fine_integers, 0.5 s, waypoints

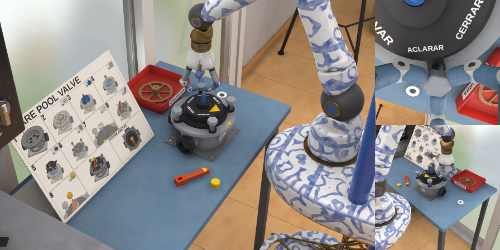R 492 -15 121, 0 0 -100, 99 -10 0, 23, tips 0 -20 131, 16 9 132, -17 10 132. Base. Camera -188 1262 1195, 38 -66 -64, -87 -49 0
49158,-1501,12116,23289,21063,-72,2301,0,-2017,13148,1623,944,13170,-1659,1037,13204,0,0,0

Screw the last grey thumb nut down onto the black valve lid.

49050,-1442,12283,31048,4426,-59,798,0,-1461,12837,736,479,12639,-699,334,12544,27,15,3
